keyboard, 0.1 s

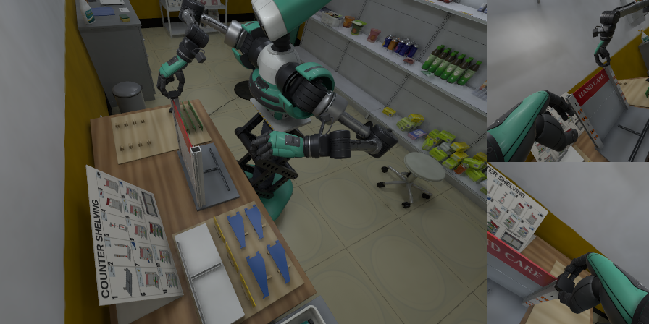R -223 493 758, -2 100 0, -91 -2 -41, 24, tips 15 29 124, 23 68 125, 5 67 125, -10 43 56, -22 41 51. L 97 485 468, -49 85 21, 86 51 -5, 24, tips 15 -27 124, 24 -66 126, 6 -66 125, -10 -40 66, -22 -39 60. Base. Camera 1582, 7 75 66, 100 -9 0

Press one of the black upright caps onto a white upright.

R> f5 x15 L> x1
